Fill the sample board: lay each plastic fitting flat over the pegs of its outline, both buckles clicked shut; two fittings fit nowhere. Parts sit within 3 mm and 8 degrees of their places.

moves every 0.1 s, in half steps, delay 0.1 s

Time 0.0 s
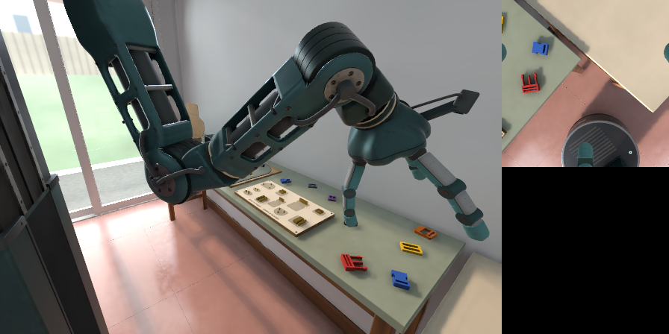C521 R561543324547588496439529426148t500416653i573542653m427542653e474535336

hold
R498498517499496498500
R494494542498492497500
R490494575498486497500
R486496600497482495500
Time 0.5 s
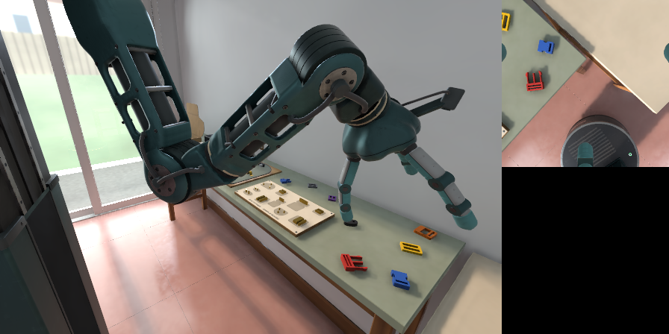C521 R559542335549587498445529422148t500416653i573542653m427542653e472536339

R481500615498478492500
R477502617498476492500
R477502617498476492500
R476502615499476494500
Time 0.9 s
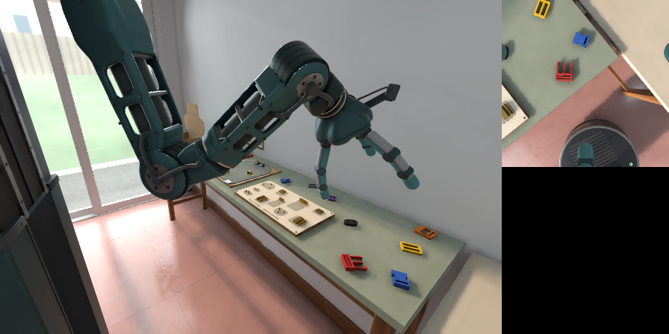C521 R556542357553584503459530414148t500416653i573542653m427542653e466539347

R475502616500474493500
R473504617500474493500
R472504615500474493500
R471506614500474493500
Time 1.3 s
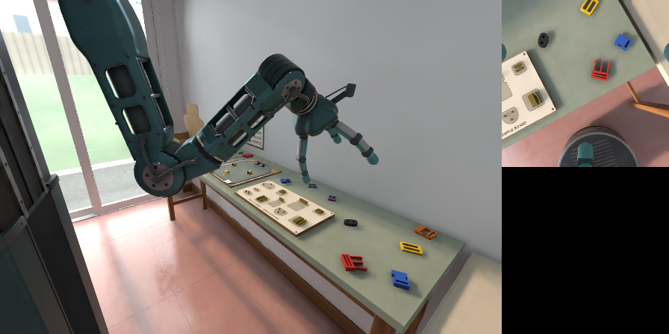C521 R549543385556581514479531407148t500416653i573542653m427542653e461540352

R471506614501474495500
R469506615501474495500
R466504614501476495500
R464506613501476495500
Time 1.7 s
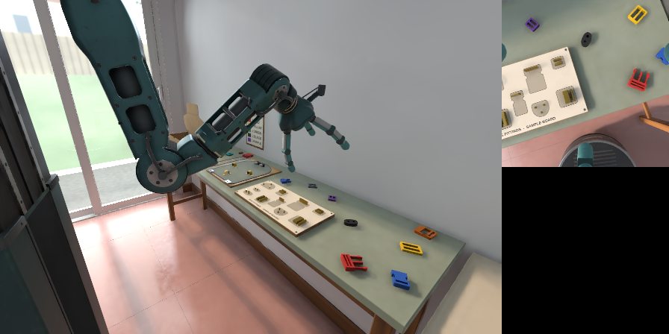C521 R543544406556579523495531405148t500416653i573542653m427542653e459540355

R463506612502476496500
R460506611502476496500
R460506606502478496500
R459508602502480496500
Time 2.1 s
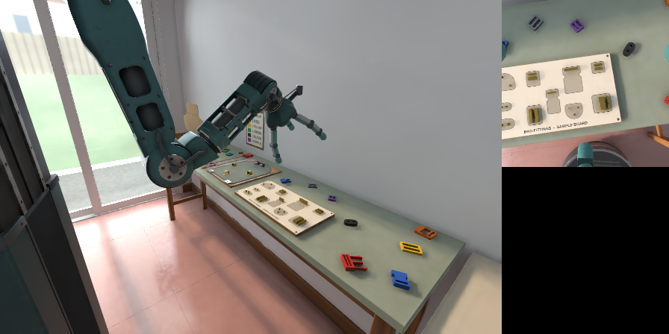C521 R535545430554578532511532406148t500416653i573542653m427542653e460539360

R464508585502484499500
R469510566502486499500
R480508542502490499500
R491504517
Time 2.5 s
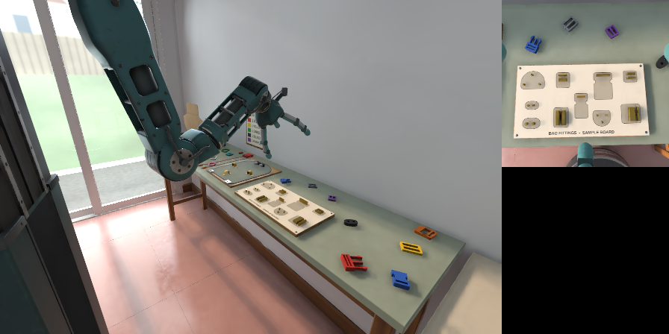C521 R529547444552577538521532407148t500416653i573542653m427542653e460539365

R499500503
hold
hold
R496486498t500506500i495497500m505497500
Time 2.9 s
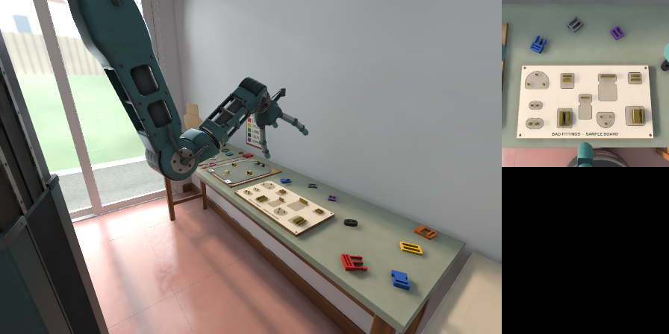C521 R528547445552577539521532408148t500416653i573542653m427542653e460538365

R491462496t500512500i490494500m510494500
R471448489503496498500t500511500i490494500m510494500
R441448478506492499500t500508500i491495500m509495500
R416470470506490503500t500506500i491495500m509495500
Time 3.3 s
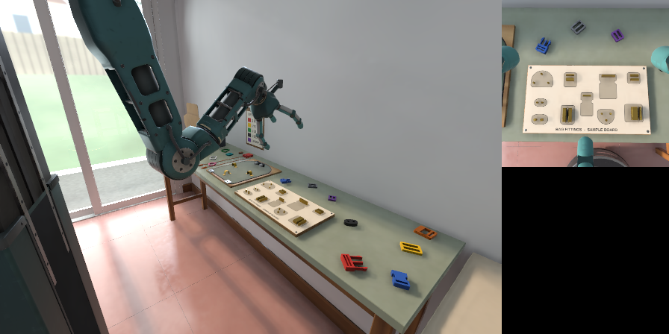C521 R522538443551575542524534409125t500429653i561535653m439535653e459539364

R404498465507490508500t500505500i491495500m509495500
R405524467504490511500t500506500i491495500m509495500
R415538473500494516500t500507500i491495500m509495500
R434542482497496518500t500508500i490494500m510494500
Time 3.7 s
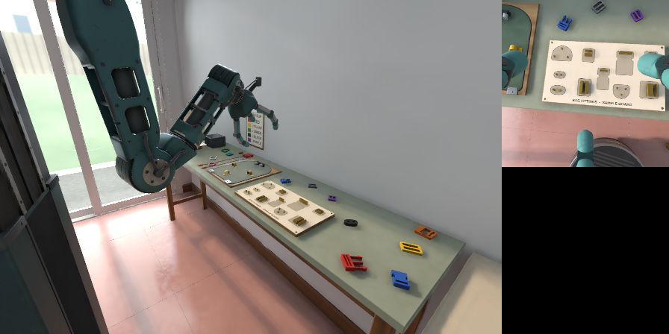C521 R503541436542577547527539412102t500437653i550529653m450529653e447541353

R452540489497498518500t500508500i490494500m510494500
R471528494496500514500t500508500i490494500m510494500
R487514498t500508500i490494500m510494500
Rt500508500i489494500m511494500
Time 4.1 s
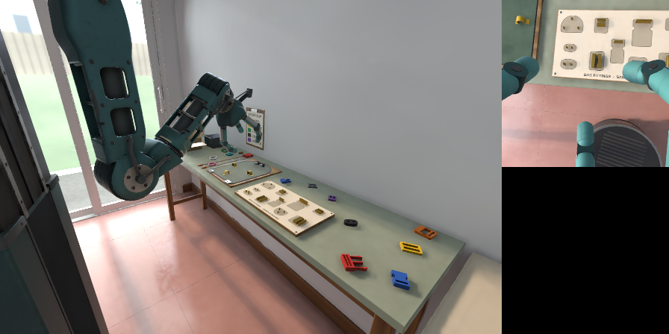C521 R495547434535582545523539411077t500447653i538522653m462522653e444541349

Rt500510500i490494500m510494500
Rt500512500i495497500m505497500
Rt500512500i497498500m503498500
Rt500502499i497498499m503498499 B504500500
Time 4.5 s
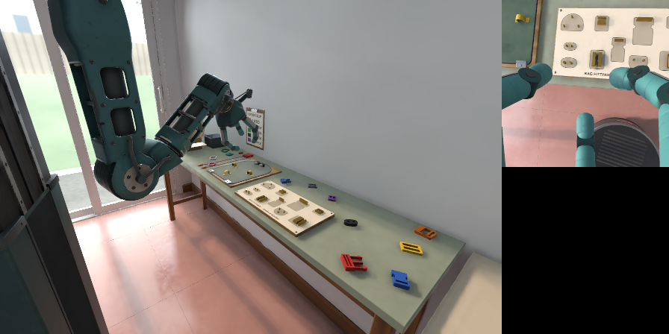C521 R495547434535582545523539411054t500461653i529517653m471517653e444541349

Rt500503499i493496498m507496498 B514500500
Rt500505500i499500500m501500500 B526500500
Rt500503500i498499500m502499500 B538500501
Ri503502501m497502501 B548500501
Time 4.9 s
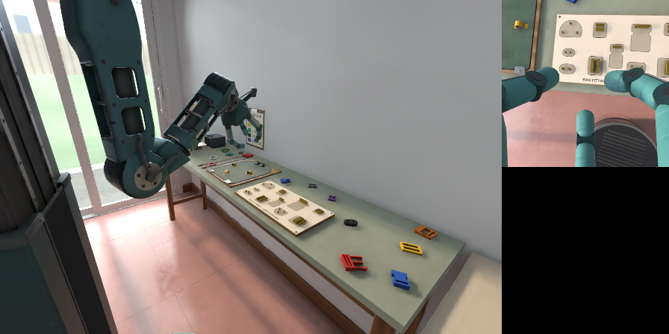C521 R503547438535582545524539411046t500465652i526515652m474515652e453541353

Rt500502500 B556500501
B562500501
B566500502
B568500502
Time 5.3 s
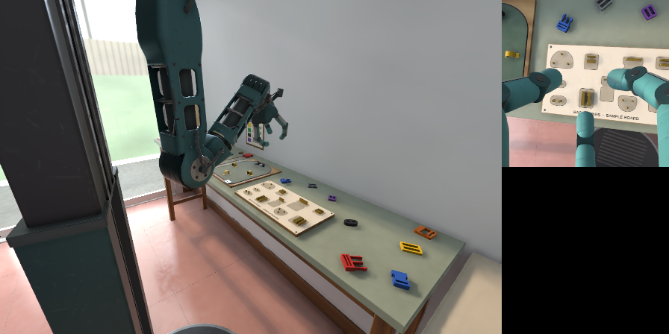C521 R526547449535582545524539411048t500467652i528516653m472516653e476541364

B567500501
B565500501
B560500501
B552500501
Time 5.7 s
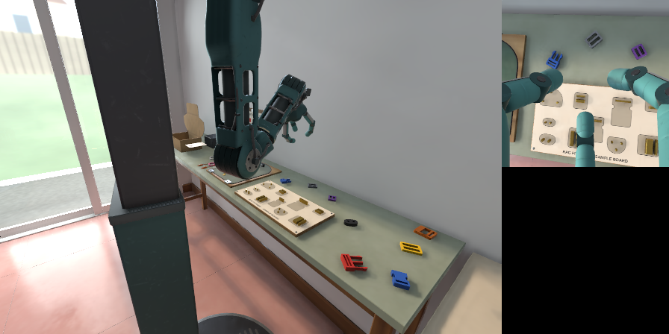C521 R554547463534582545524539411048t500467652i528516653m472516653e500541376

B543500501
B533500501
B522500501
hold
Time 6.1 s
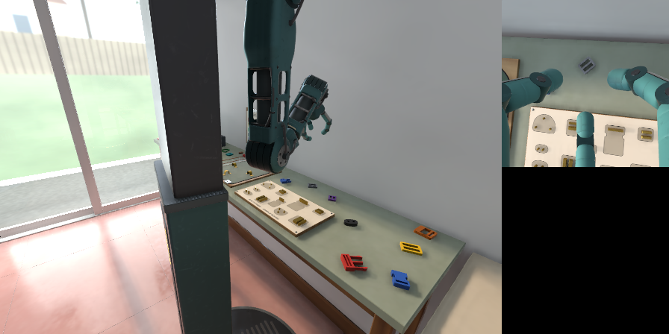C521 R564547469534582545524539411048t500467652i528516653m472516653e513541382

B502500496
B499500490
B500500481
B500500474
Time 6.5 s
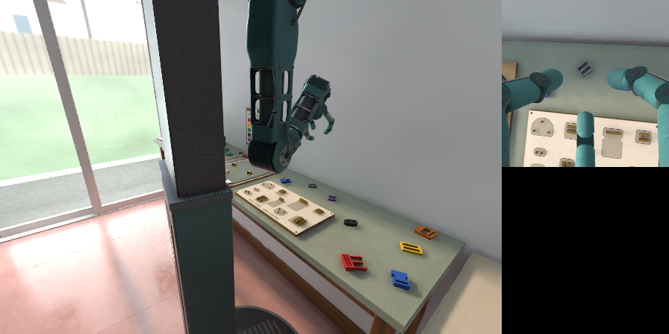C521 R566547467536582545522539411048t500467652i528516653m472516653e514541382

B500500466
B500500459
R501500497 B500500452
B500500446
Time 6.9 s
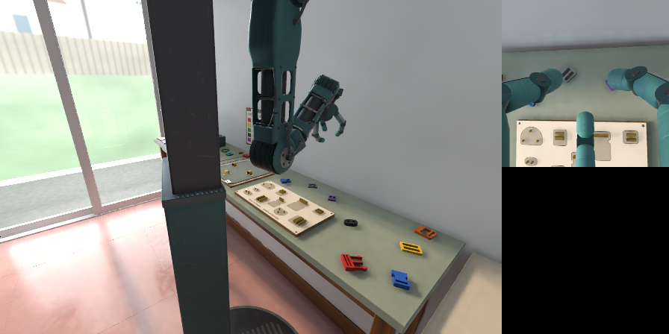C521 R578547456541582539510539408048t500467652i528516653m472516653e515541380

B500500440
B500500435
B500500430
B500500425
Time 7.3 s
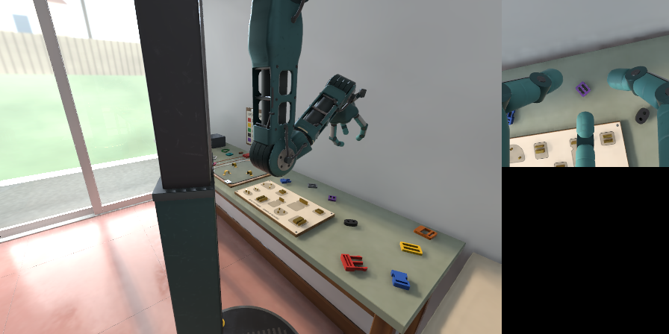C521 R591547442547582532495539408048t500467652i528516653m472516653e515541376

B500500421
B500500419
B500500416
R502500499 B500500414
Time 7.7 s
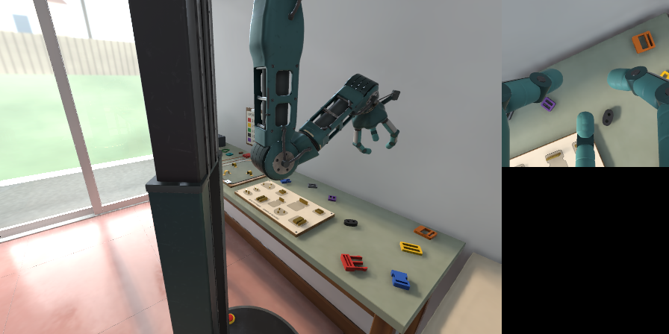C521 R604547418553582520473539412048t500467652i528516653m472516653e515541372

R502500499 B500500413
B500500413
B500500414
B500500415
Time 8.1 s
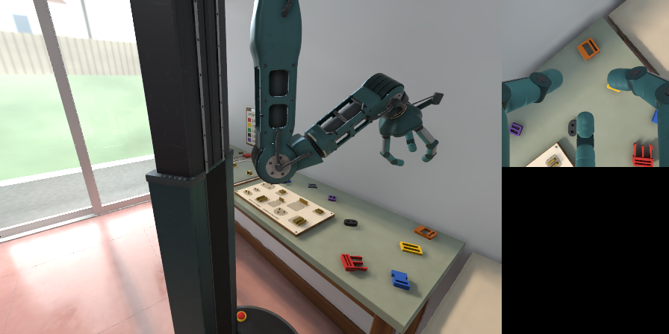C521 R611547389557582506452539421048t500467652i528516653m472516653e514541367

B500500416
B500500418
B500500422
B500500426
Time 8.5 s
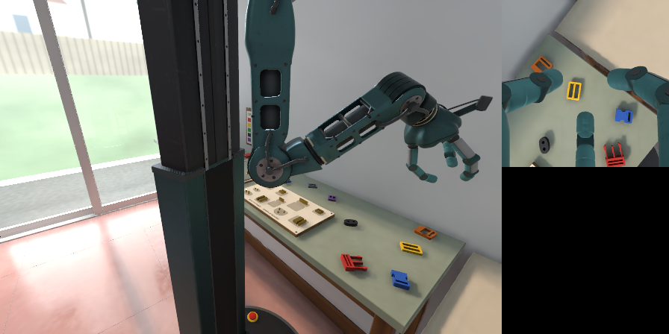C521 R611547358556582491433539437048t500467652i528516653m472516653e512541363

B500500431
B500500436
B500500442
R501500502 B500500448
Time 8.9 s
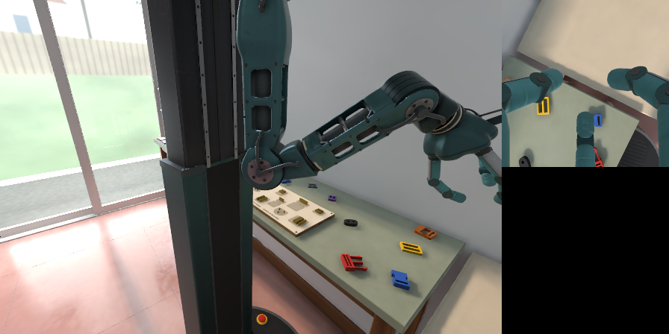C521 R606547338554582481423539450048t500467652i528516653m472516653e510541361

B500500454
B500500461
B500500469
B500500477
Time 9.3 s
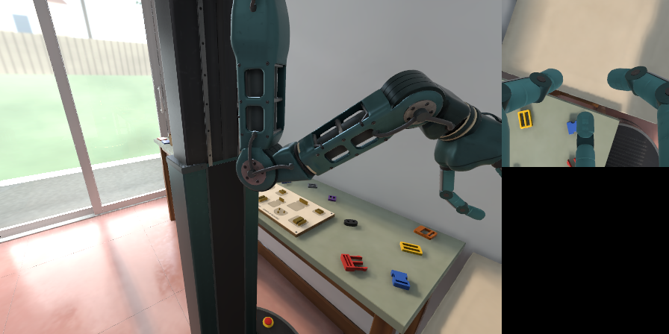C521 R602547327552582476418539458048t500467652i528516653m472516653e508541359

R501500502 B500500484
B500500491
B494500498
B482500501
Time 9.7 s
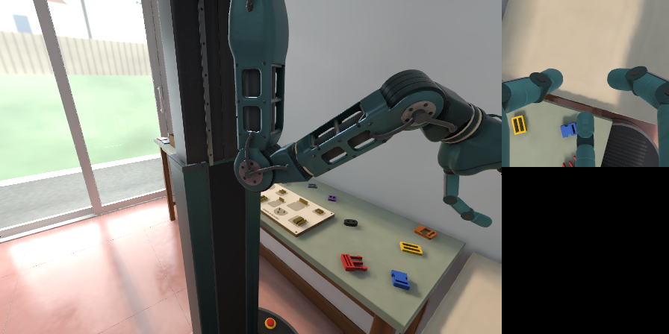C521 R601547324551582474417539461048t500467652i528516653m472516653e507541359

R498498504 B468500501
B462500501
B469500501
B484500500
